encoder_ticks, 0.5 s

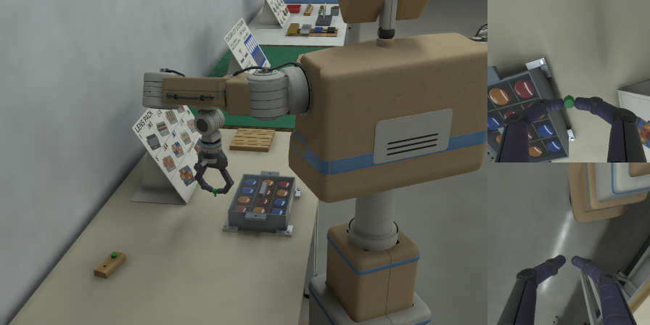R joints 89 54 -122 129 -63 -20 82, 249 -322 96, 0 1 -100, 21 98 1, 8, tips 0 -13 146, 0 12 146. L joints 84 46 -109 100 -66 -8 8, 361 327 88, 1 -1 -100, 71 71 0, 13, tips 0 16 130, 0 -14 130. Torso joints 595. Base. Camera -1034 675 933, 85 -27 -46, -32 -95 -4
3066,2659,657,3513,1331,1816,2986,8,0,-13,146,0,12,146,3003,2572,804,3183,1295,1954,2136,13,0,16,130,0,-14,130,595,0,0,2048

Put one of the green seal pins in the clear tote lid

3065,2660,657,3513,1332,1815,2985,8,0,-13,146,0,12,147,3006,2301,845,3001,1251,2003,2233,10,0,15,129,0,-12,130,596,0,0,2048
